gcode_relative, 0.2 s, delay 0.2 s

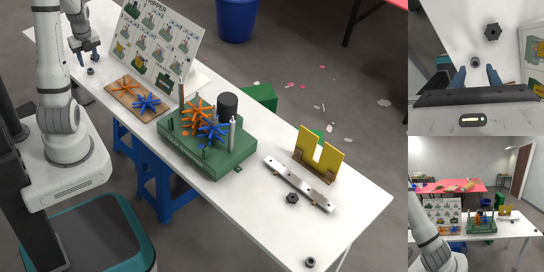R 270 382 60, 0 0 -100, 100 1 0, 46. Base. Camera -46 -1087 1252, 33 57 -75, 87 -49 1

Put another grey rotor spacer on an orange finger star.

G91 G1 X0.0 Y-1.3 Z-16.8 A-0.1 B0.0 C0.5 S46.3
